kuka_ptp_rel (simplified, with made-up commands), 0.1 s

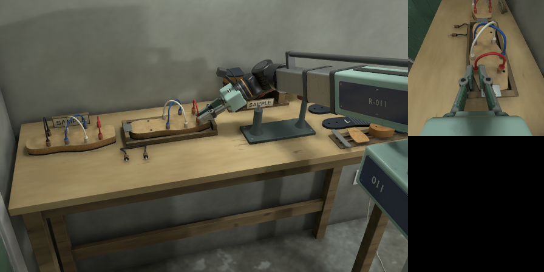R joints 82 71 89 116 62 -74 -103, 331 -622 58, 86 0 -51, 0 -100 0, 11. Torso joints 704. Camera 622 396 713, -23 -79 -57, -96 27 2

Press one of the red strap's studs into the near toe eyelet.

PTP_REL {A1 -0.05, A2 -0.21, A3 0.5, A4 0.5, A5 0.05, A6 0.14, A7 -0.16}
GRIP(5.2)
